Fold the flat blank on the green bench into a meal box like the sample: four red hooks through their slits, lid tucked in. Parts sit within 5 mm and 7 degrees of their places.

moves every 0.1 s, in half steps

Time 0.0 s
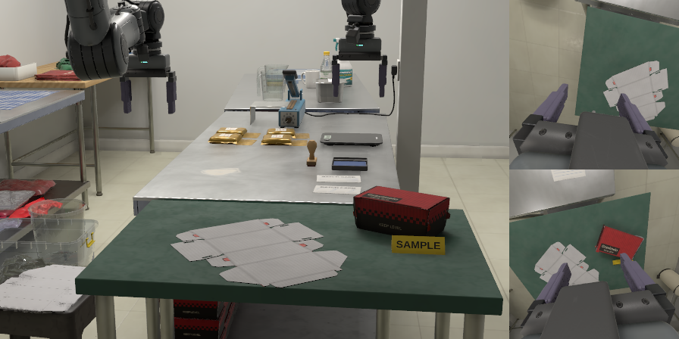C514 R559564674500600500599500485094e585463613 L438572671500600500599500485094e429529584

hold
B501502497
B503508489
B507517478
B511526466
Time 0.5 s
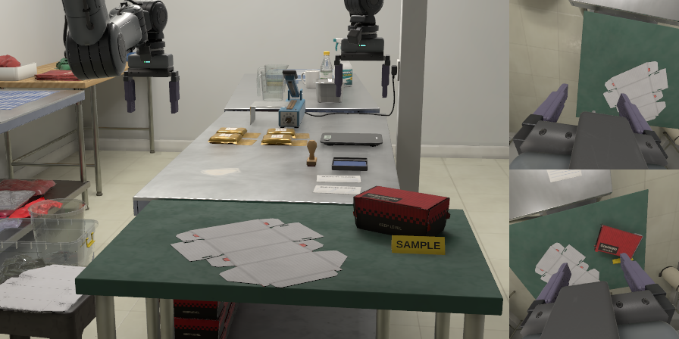C514 R561564673500600500598500481094e584463612 L440572676500600500598500481094e427529587

B515533456
B518539447
B520545439
B523549433
B525553428
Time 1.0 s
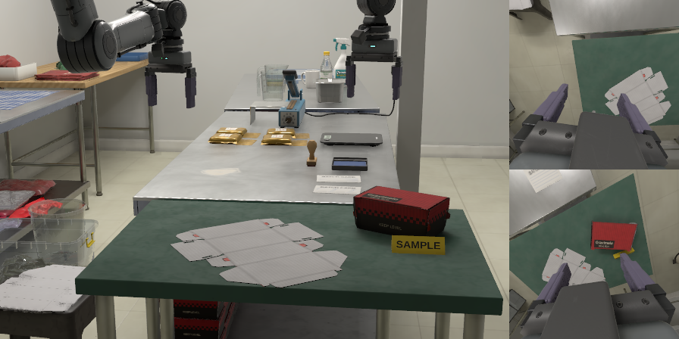C514 R566564668500600500592500462094e576463602 L448572694500600500592500462094e418529612

B526555425
B527556423
B527556423
B526555424
B525553428
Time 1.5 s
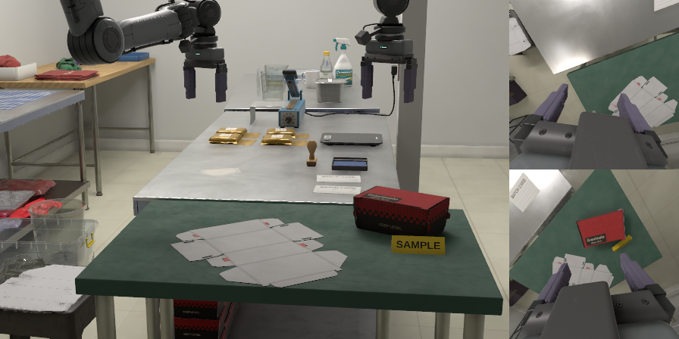C514 R573564657500600500575500434094e563463592 L469572720500600500575500434094e414529648

B523549433
B521544439
B518539447
B514532457
B511525466
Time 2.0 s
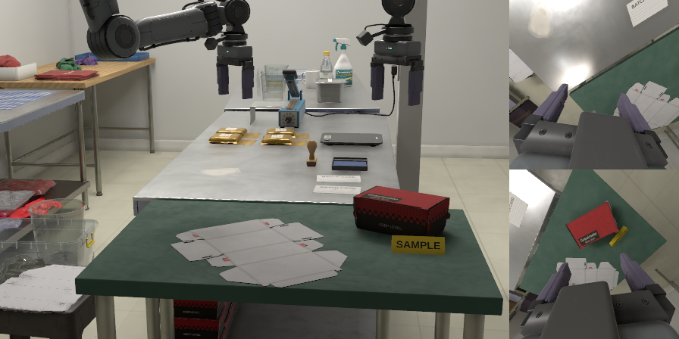C514 R576564650500600500560500420094e552463588 L487571732500600500560500420094e419529675

B507517477
B504509488
hold
hold
hold
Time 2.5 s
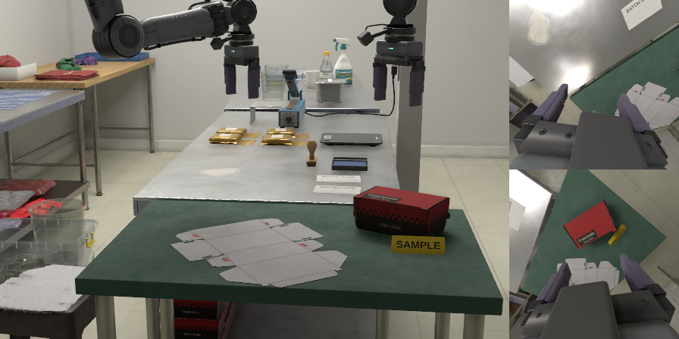C514 R576564648500600500558500418094e550463587 L490572734500600500558500418094e420529680

hold
hold
hold
R500510500e500510500 L500510500e500510500
R500526500e500526500 L500526500e500526500
R499540498e500540500 L499540498e500538500
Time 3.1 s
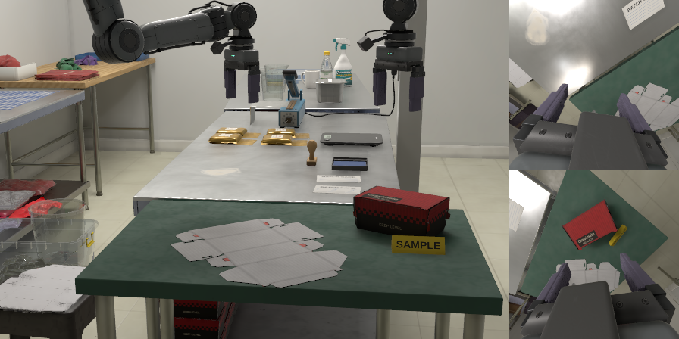C514 R576566648500600500558500418094e550466588 L490574734500600500558500418094e420531680

R500542500e500542500 L500542500e500542500
R500536500e502538499 L500536500e502540499
R500522500e502522499 L500520500e502526499
hold
hold
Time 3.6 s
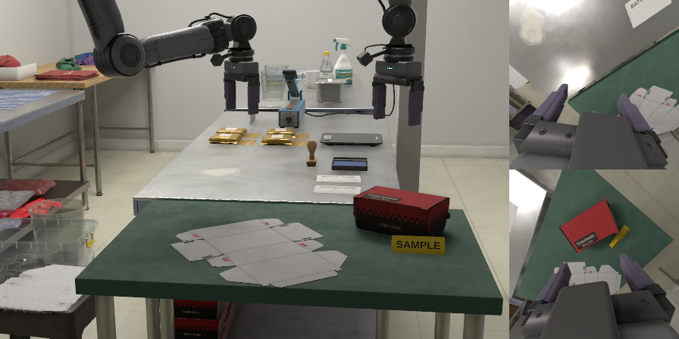C514 R576574648500600500558500418094e550474587 L490582734500600500558500418094e420539680

hold
hold
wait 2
L505500496
L514496488502500499500
L526494478506502498500
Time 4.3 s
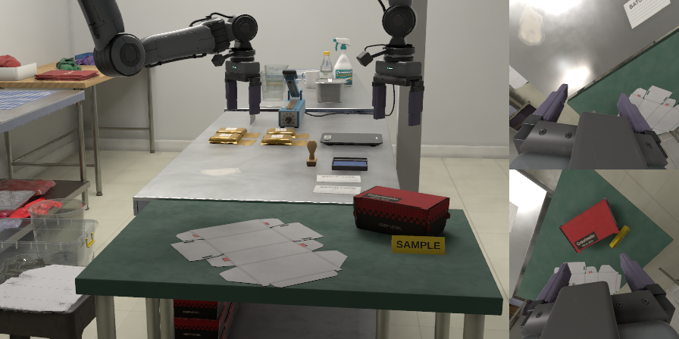C514 R576574648500600500558500418094e550473588 L492582732500600500558500418094e421539680

L536492468507502496500
L544490459507502496500e506498495
L550488448508502494500e511498494
L556486433509504492500e508498494
L557486419509504490500e505498493
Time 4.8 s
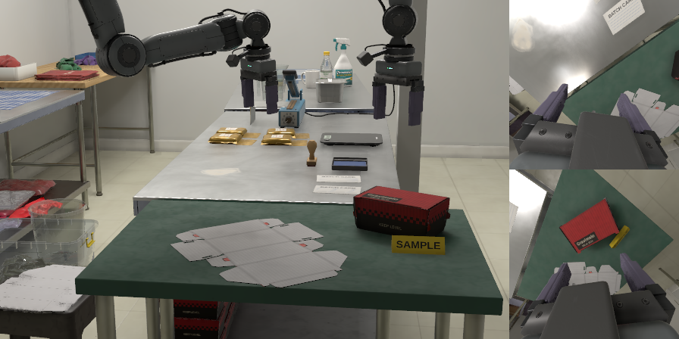C514 R576574648500600500558500418094e550473588 L502579721505600508556504417094e422539679

R500500500 L560484406508504488500e506498492
L557484390507506486500e508500491
L553486376506508485500e507500489
L543490360503508485500e504500489
L533492355500506484500e505498491
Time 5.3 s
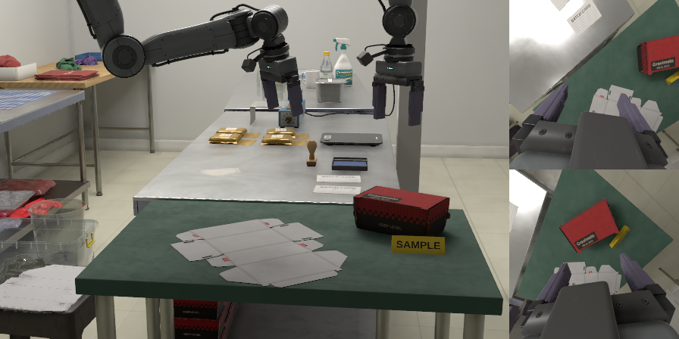C514 R576574648500600500558500418094e550473588 L518575687519597515552503414094e423539677

L530494364497500481500e508496504
L530500389493490480500e511494522
L527508410491484479500e511492538
L516520419489482481500e510490544
L504530421487484482500e511488545
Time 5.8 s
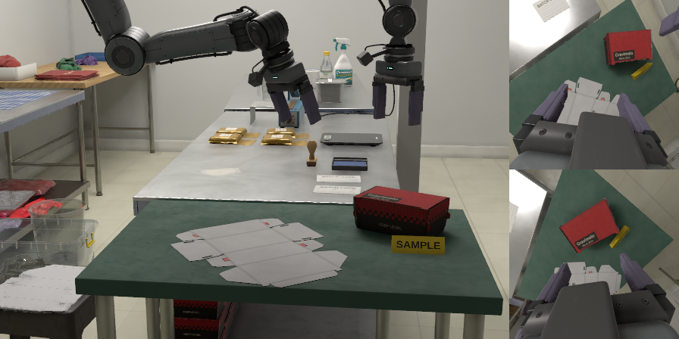C514 R576574648500600500558500418094e550473588 L524575659534593513557490419094e426536684

L500536422487494485500e517484546
L494540424488506489500e524478545
L485546432489514493500e529474544
L471556446490516498500e527472542
L459564464491514502500e525472542
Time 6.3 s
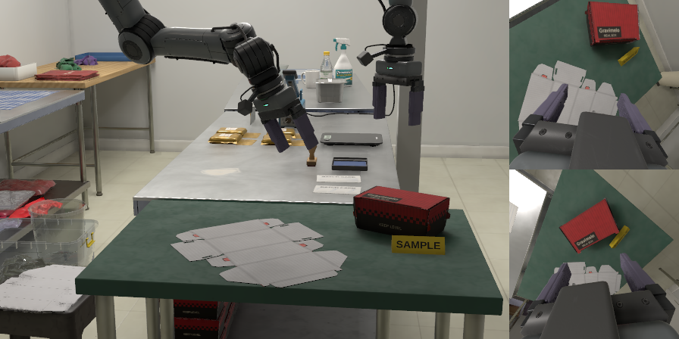C514 R576574648500600500558500418094e550473588 L521588637543590501553476419094e433530696

L452570483494512505500e523470540
L448570499495508509500e521470537
L443568516497506513500e518472534
L442566527499504514500e517474533
L446560535499502514500e514474530
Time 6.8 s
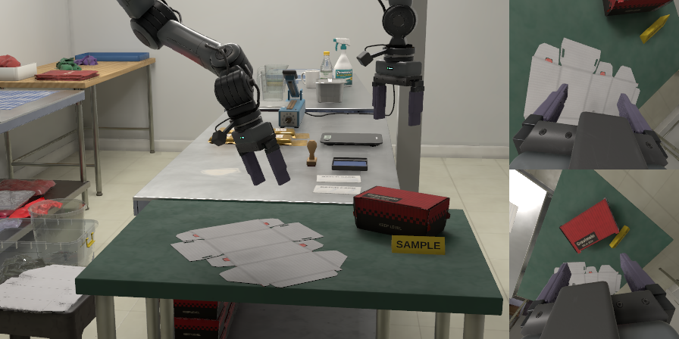C514 R576574648500600500558500418094e550473588 L505607638535594496550478416094e439522706

L451552541500500513500e512476527
L455544543502500512500e511478522
L459536539502498512500e508482516
L468528534502498512500e506486513
L476522528502498509500e506490511
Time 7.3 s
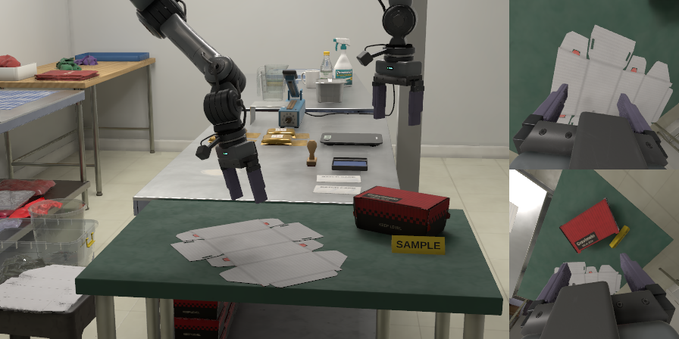C514 R576574648500600500558500418094e550473588 L494619649524597497553484416094e442517712

L483514520e504492507
L492506509
hold
hold
hold
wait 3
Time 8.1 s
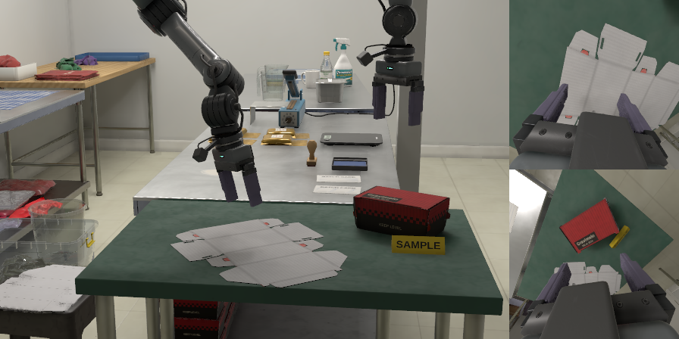C514 R576574648500600500558500418094e550473588 L492621652523597498553486417094e442516713

R498502501
R493506501500496500500
R484514503501492502500
R475524505503486503500e496524493
R465534505503482503500e494538492
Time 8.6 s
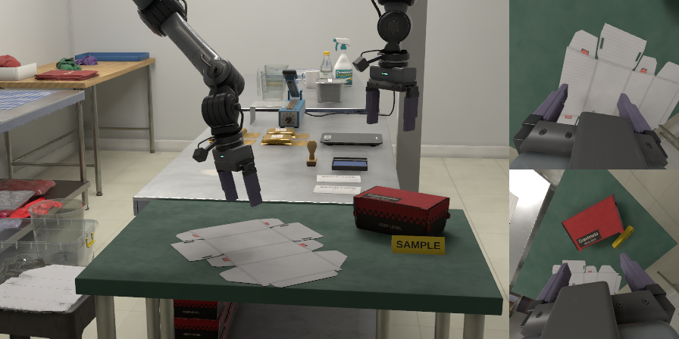C514 R572578649498600501564502423094e549476587 L492621652523597498553486417094e442516713

R455540506504478505500e492538491
R450544508507474505500e491540486
R444550508508470504500e489548483
R435554507508468504500e485554482
R430554506508466504500e481558480
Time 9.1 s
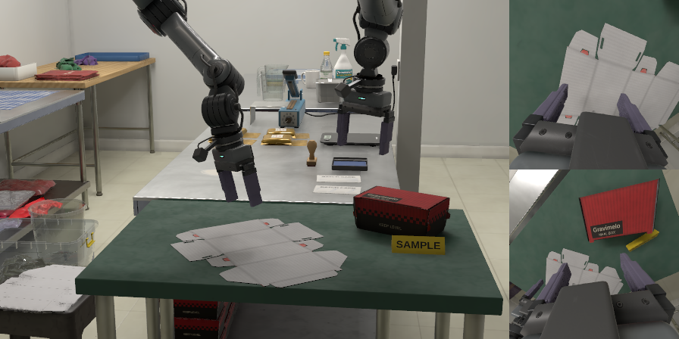C514 R556592651494600506582509444094e546488583 L492621652522597498553486417094e442516713

R426554505511464504500e477562472
R424552503513464503500e473564468
R423550501513464500500e469564466
R424548496513464497500e464564460
R427546490513464497500e459564456
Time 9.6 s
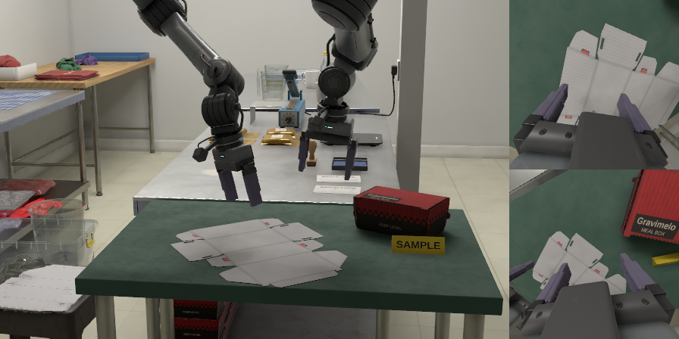C514 R535605652490598515596513477094e538506575 L492621652523597498553486417094e442516713

R432542484512464495500e453562453
R437536480511466494500e451560450
R444534474509468492500e448554447
R452532464505470491500e444548445
R459528456504472489500e441544442
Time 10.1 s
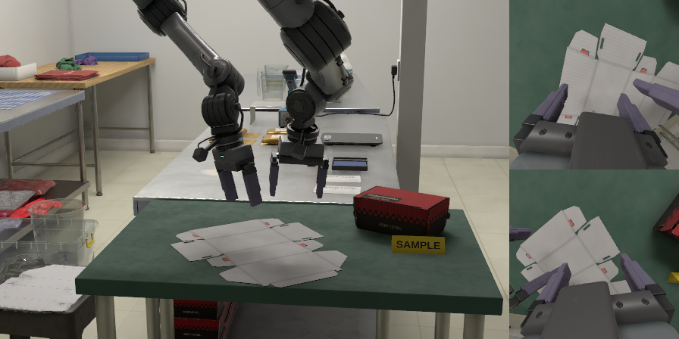C514 R520615644492598519599507509094e524522561 L492621652523597498553486417094e442516713

R466524450501472489500e440538441
R471522441497474487500e440530441
R476520437494476487500e440524441
R479518431494476489500e441518442
R482514429492478491500e443512444
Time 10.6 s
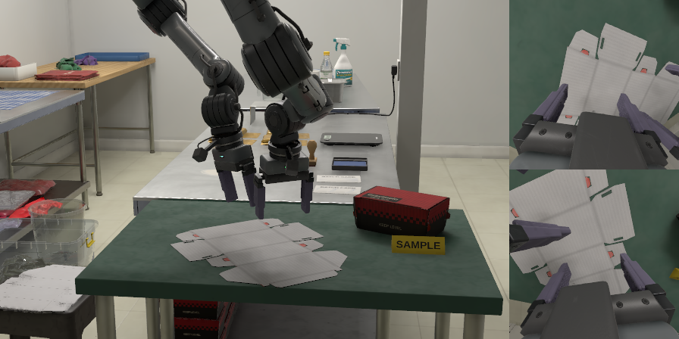C514 R513620629497599514595498531094e507529545 L491621652522597498553486417094e442516713

R485510429491480492500e445508447 L500500500
R484508430491482495500e449504451
R485504435493484498500e453500456
R486502439494486499500e457496458
R488502445494488499500e462494464
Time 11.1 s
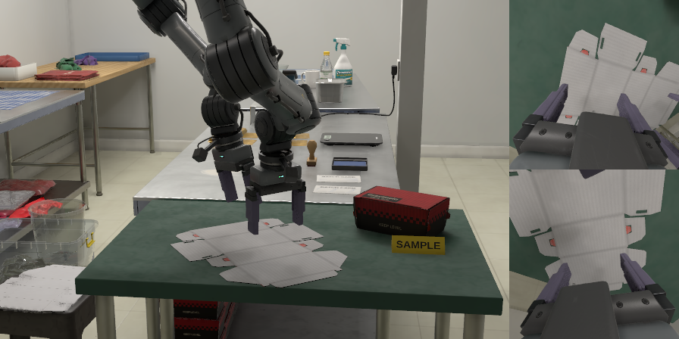C514 R508622609499600506588498547094e493530532 L492621652523597498553486417094e442516713

R489500452496490501500e466494468
R491498458496492501500e471494475
R493498464496494501500e476494478
R494498474498494501500e483494483
R495500481e487496487
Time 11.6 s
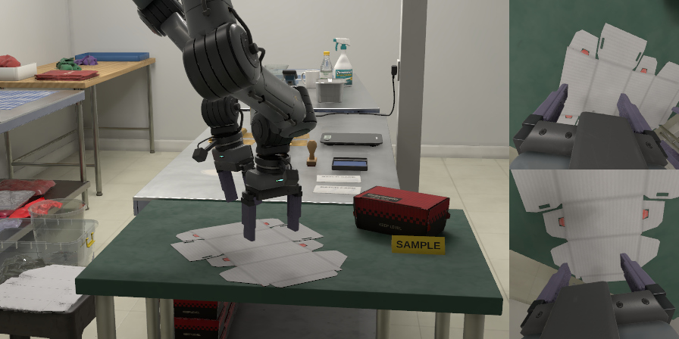C514 R506621599498600503585500553094e486528525 L491621652523597498553486417094e442516713

R497500487500498500500e492498494
hold
hold
hold
hold
R500512500500500500460 L500512500500500500460
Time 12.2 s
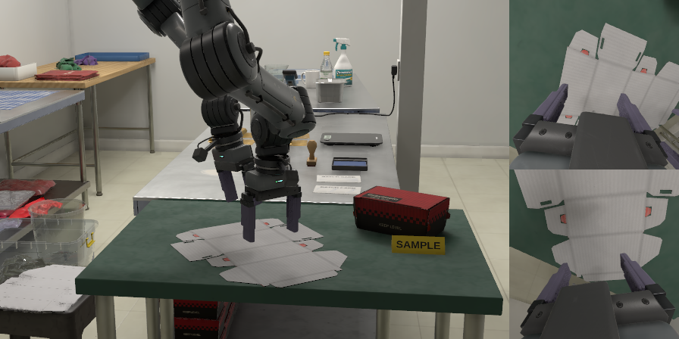C514 R506622598498600503584500554094e485528524 L492621652523597498553486417094e442516713

R500524500500500500460 L500522500500500500460
R499528498500500500460 L499526498500500500460
R500526500 L500526500
R500526500 L500526500
R500526500500500500460 L499526498500500500460
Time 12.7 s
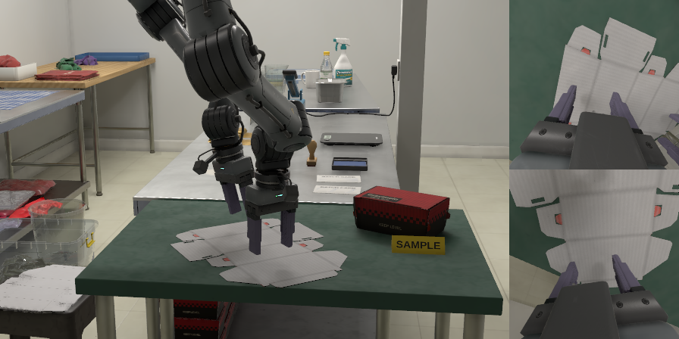C514 R505629598498600503584500554059e486529525 L492628652522597498553486417057e442518710

R499526498500500500460 L499528498500500500460e506506485
R499526498500500500460 L500528500500500500460
R500526500500500500460 L501526502500500500464
R501524502499500498460 L497526500
R500522500500500500460 L499522498
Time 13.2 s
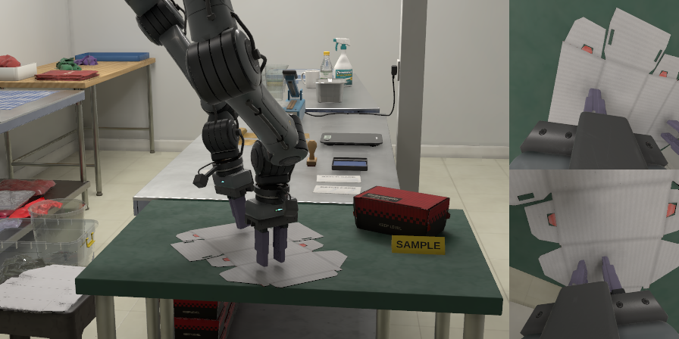C514 R505636598498600503584500554023e486530528 L491636651522598498553486416000e442521705

R499518498500500500470 L500516500
R500514500 L501514502
R500512500 L500512500
R500510500 L499508498
R498512501 L497508500
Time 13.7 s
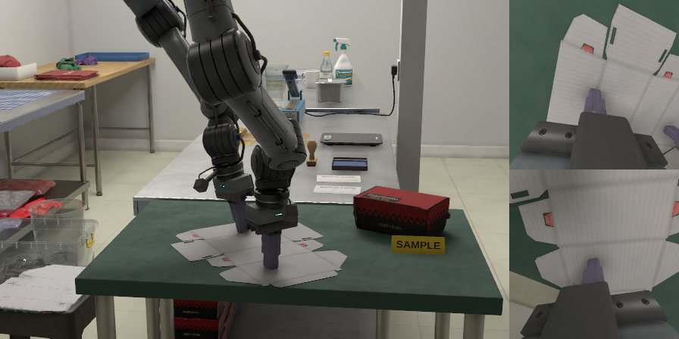C514 R506638597498600502584500554000e487530529 L491638652522597498553486417000e442522703

R504510507 L490508501
R510510515 L480508501
R521510532 L459508500
R528512547 L442510499e480502517
R526512556 L432510494e479504515
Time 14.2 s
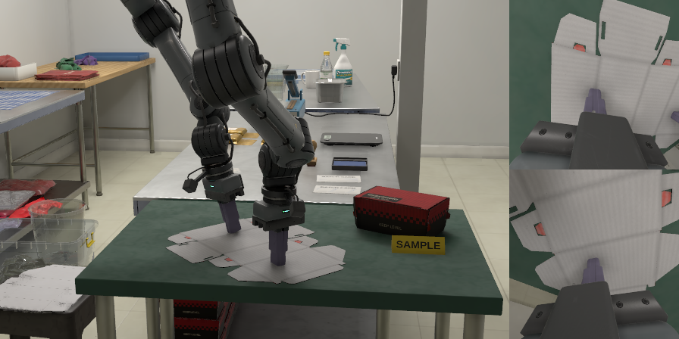C514 R509638602498600501584501554000e488533534 L486638651523597498553486417000e439522707

R523512562 L431510492e476506515
R517510564 L430510485e476510509
R511510566 L432510481e477512504
R505512566 L434510474e480512498
R502510566 L436510470
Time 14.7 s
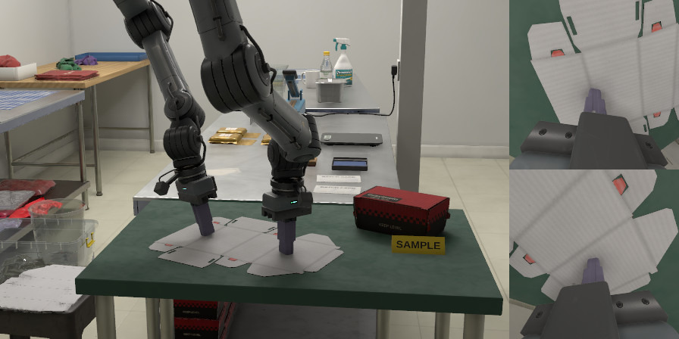C514 R514638619499600501584500554000e490537547 L469638646523597498553486417000e433523710

R496510564 L439510465e473520489
R490510557 L448510468e467524488
R489510543 L459510472
R490510526 L472510482
R494510515 L481510487
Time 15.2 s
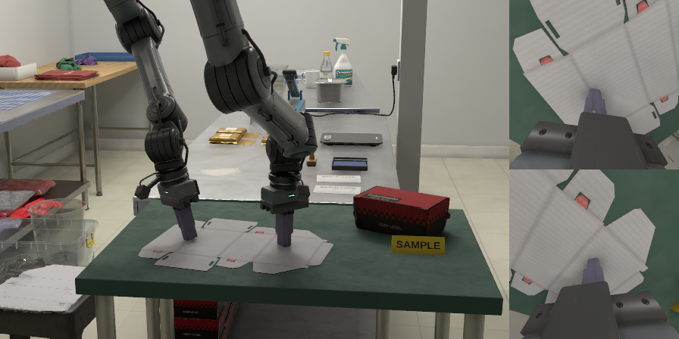C514 R514638630499600501584500554000e491539557 L461638640523597499553486417000e428527708

hold
hold
hold
R494496502 L486496496
R494486499 L490484498
R493486480 L523484512
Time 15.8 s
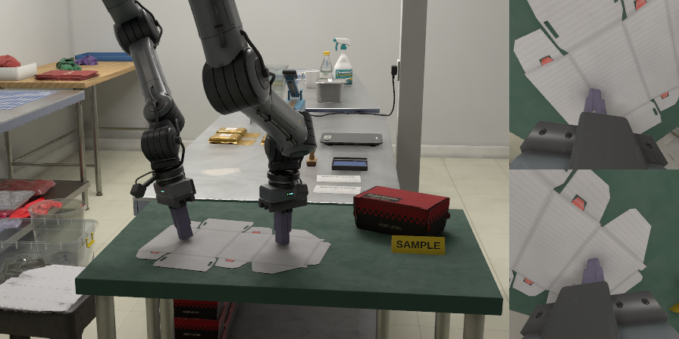C514 R512637631498600502584500554000e490539557 L459636639522597498553486417000e427528709

R495494457 L556494526e515488506
R490500438 L573500535e525484502
R484502428 L581500542e528484500
R483502423 L585500546e532486497
R484500428 L584500545e532486494
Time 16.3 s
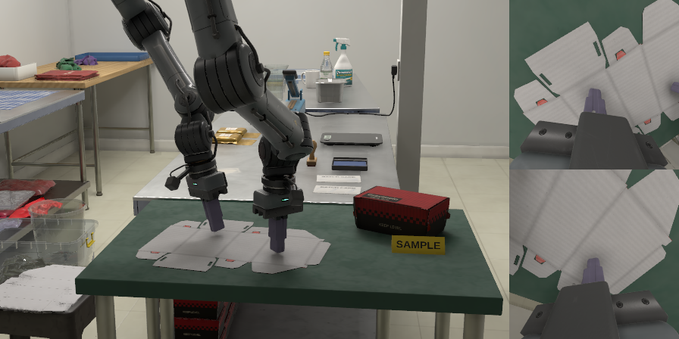C514 R509636616498600503584500554000e488536542 L476635648522597498553486417000e433524709

R486500439 L572500536e529488491
R489504455 L553502529
R494510477 L528508515
R498514494 L511514507
R500514500 L501516502
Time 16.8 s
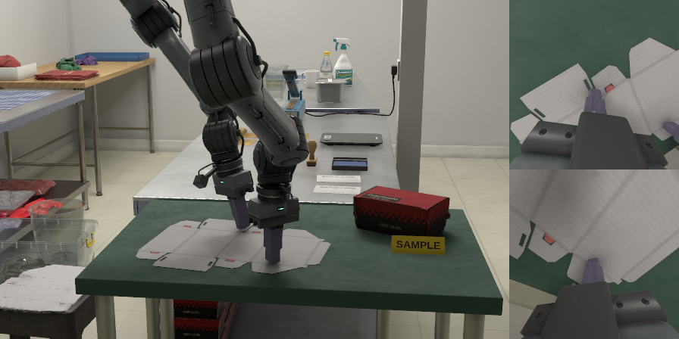C514 R507638604498600503584500554000e487533534 L491637655522598498553486417000e438522707

R500514500 L499514498
hold
R501510502 L497508500
R504510507 L488508502
R508510519 L477508504
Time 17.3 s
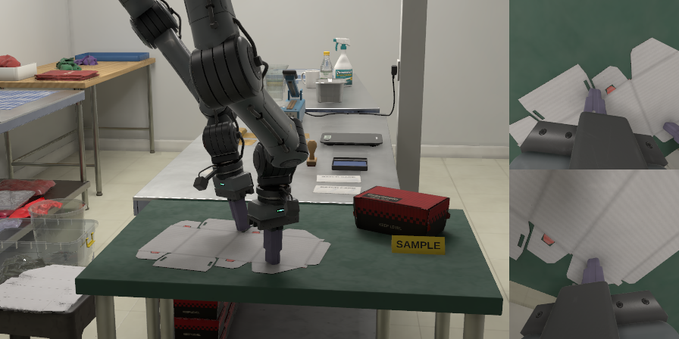C514 R507638604498600502584501554000e487533534 L491638656523597498553486417000e438523706

R515510537 L457508505
R515510553 L441508507
R511510561 L431510505e472500523
R509510568 L427510503e474500522
R505510569 L427510496e471504519
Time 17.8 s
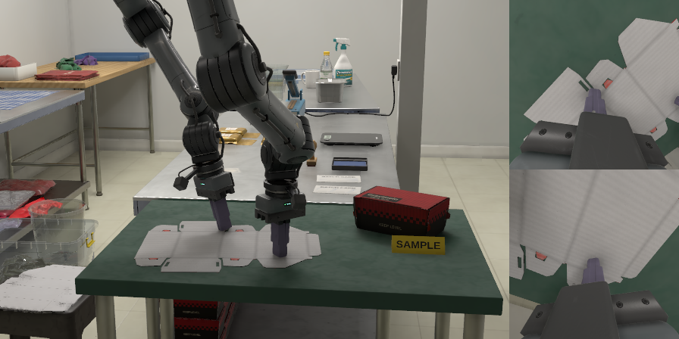C514 R511638614499600501584500554000e489537545 L480638656523597498553486417000e431523713

R497510568 L423510489e471508511
R488510567 L423510483e472508507
R486510564 L427510478e476508502
R485510560 L434510474e481510495
R481510552 L439510470e484512493
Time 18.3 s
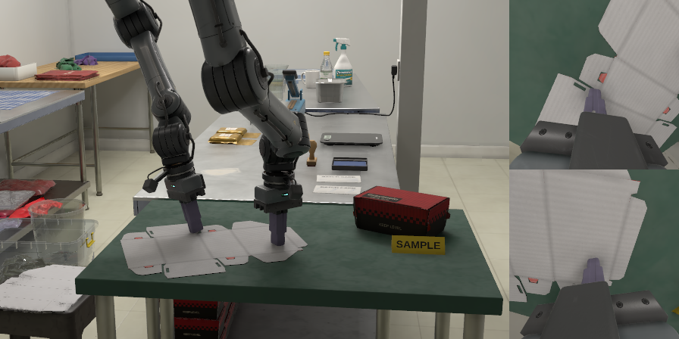C514 R510638632499600502584500554000e490539558 L462638652523597498553486417000e425524715

R496502495500500500510 L505500503500500500500e501498502
R499500496500500500505
hold
R503502500500500500500
hold
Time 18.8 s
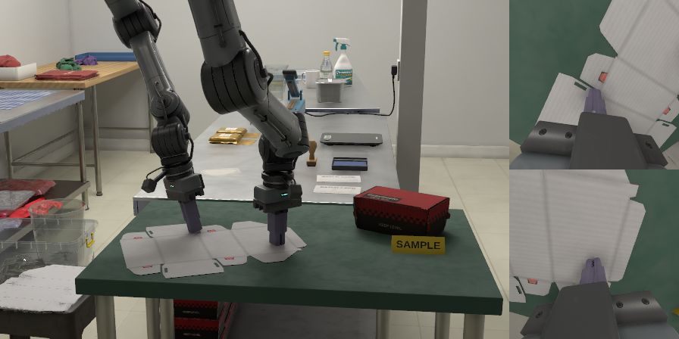C514 R510638632499600501584500554000e490539558 L463637652523597498553486417000e425524715

hold
R500486500 L496496514
R496476498 L492492525500500503500
R485486492 L493492529
R475502482501500502500 L495494522
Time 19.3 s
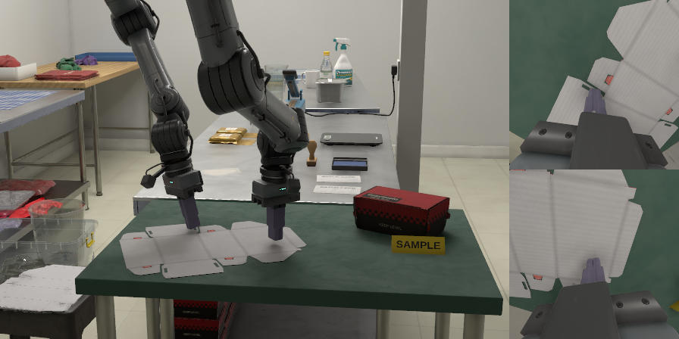C514 R508635631499600502584500554000e488539556 L462636656522598498554486417000e424522719

R471508477 L496502514
R475508479503500500500 L498510504
R485512489 L500514500
R496516495 L502514499e509502492
R501514502 L500510500
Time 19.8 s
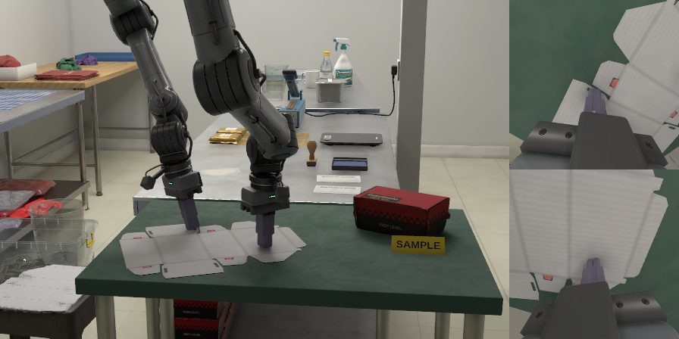C514 R503638627498600503584500554000e487539551 L462638658522597498554486417000e423522719

R500512500
R500512500 L500508500500500500500
hold
R502512506 L497508500
R503512513 L492508499
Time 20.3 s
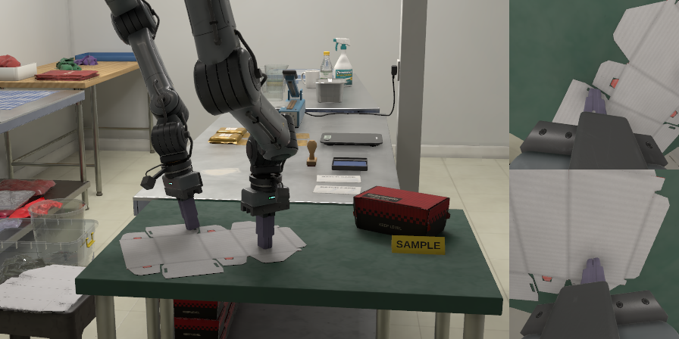C514 R503638627498600502584500554000e487539552 L462638658522598498554486417000e424522719

R506510529 L485508497
R505512543 L475508495
R498512548 L469508494
R494512549 L465510493
R494512549 L465510493
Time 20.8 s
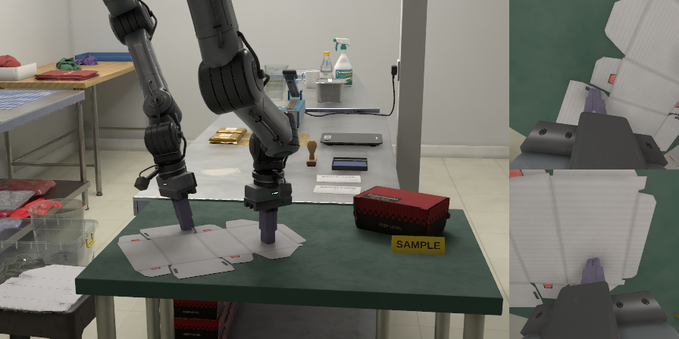C514 R505638636499600501584500554000e488540561 L458638657523597498554486417000e422522720

R494512546 L468510493
R491512536 L471510493
R490512526 L475510495
hold
L483508498
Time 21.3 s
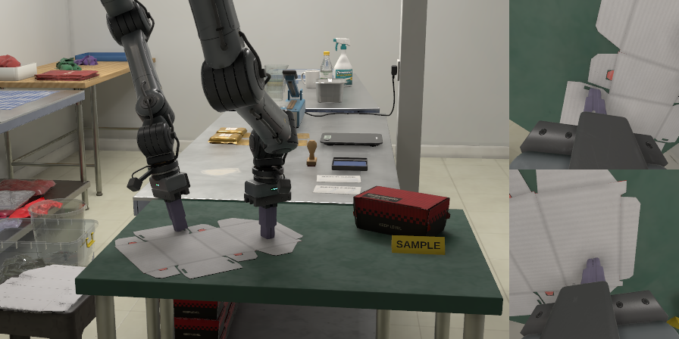C514 R505638643499600501584500554000e489540567 L455638656523597498554486417000e420523720

hold
hold
R494498505 L484494500e504496505
R494486505 L484484500
R497486503 L496484501
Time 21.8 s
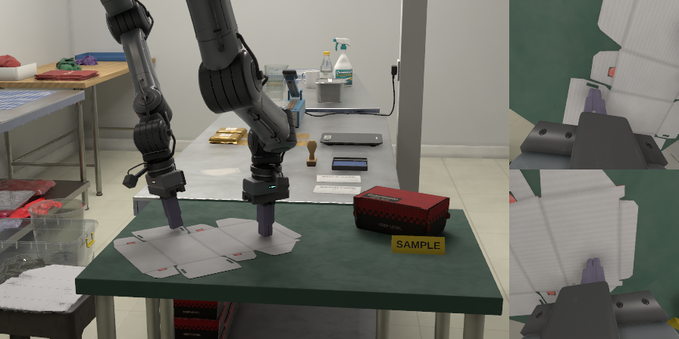C514 R504637644498600503584500554000e488541567 L452636656522598498554486417000e420522721

hold
R502498499
hold
hold
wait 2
L502496499e484504500
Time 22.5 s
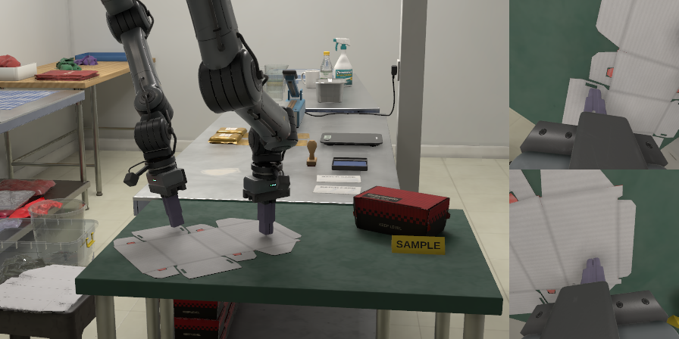C514 R504636644498600503584500554000e488541566 L453635656522598498554486417000e420521721

L502492499e470508502
L498494501e471508503
Le486504502
hold
hold
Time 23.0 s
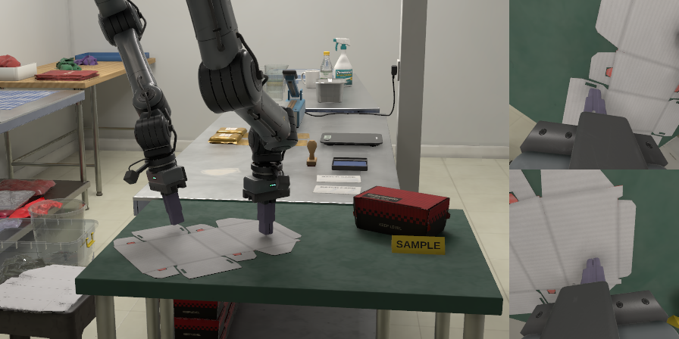C514 R504636644498600503584500554000e488541566 L453634656522598498554486417000e415523722

hold
hold
R500496500
R501492502
hold
R500498500
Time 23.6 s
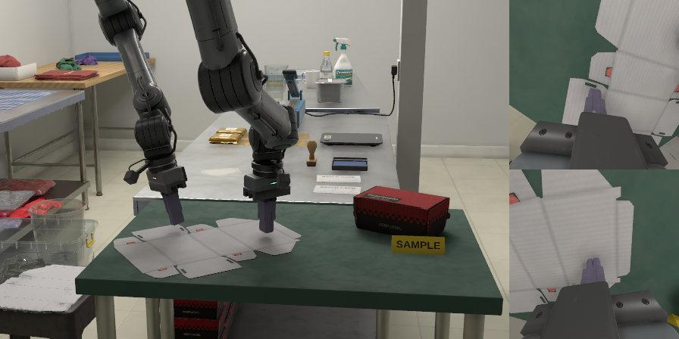C514 R504635644498600503584500554000e488541566 L453634656522598498554486417000e415523722

hold
hold
R510502518499502498500 L530500501498500494500
R520504540499504498500 L559500503497502487500
R530502561500504497500 L584498508496502480500e529494494
R533502568499506496500 L593498506495502478500e535494492
